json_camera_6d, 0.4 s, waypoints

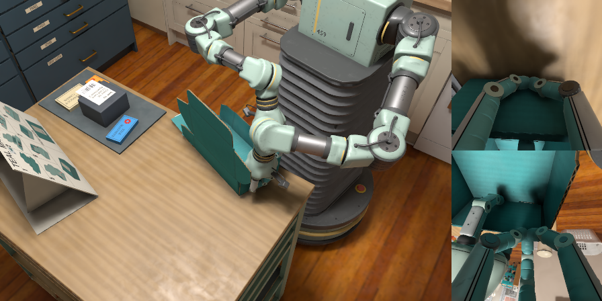R 133 13 1214, 13 89 45, 98 -19 10, 0, tips 0 -7 146, 5 4 144, -7 5 144. L 90 96 1233, -6 57 82, -35 75 -55, 3, tips 0 9 143, 5 1 144, -12 -8 146. Base. Camera 1031, -1 -64 -77
{"right": {"position": [0.133, 0.013, 1.214], "rotation": [-0.172, -0.424, 0.889, 0.977, -0.189, 0.099], "gripper": 0.000, "thumb": [0.000, -0.007, 0.146], "index": [0.005, 0.004, 0.144], "middle": [-0.007, 0.005, 0.144]}, "left": {"position": [0.090, 0.096, 1.233], "rotation": [0.933, 0.326, -0.153, -0.354, 0.754, -0.553], "gripper": 0.003, "thumb": [0.000, 0.009, 0.143], "index": [0.005, 0.001, 0.144], "middle": [-0.012, -0.008, 0.146]}, "base": [0.000, 0.000, 0.000]}

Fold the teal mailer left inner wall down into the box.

{"right": {"position": [0.133, 0.016, 1.220], "rotation": [-0.172, -0.433, 0.885, 0.977, -0.187, 0.099], "gripper": 0.000, "thumb": [0.000, -0.001, 0.142], "index": [0.002, 0.001, 0.142], "middle": [0.006, 0.002, 0.138]}, "left": {"position": [0.090, 0.095, 1.233], "rotation": [0.932, 0.329, -0.151, -0.356, 0.756, -0.549], "gripper": 0.032, "thumb": [0.000, -0.014, 0.128], "index": [-0.028, 0.016, 0.113], "middle": [0.022, 0.013, 0.116]}, "base": [0.000, 0.000, 0.000]}
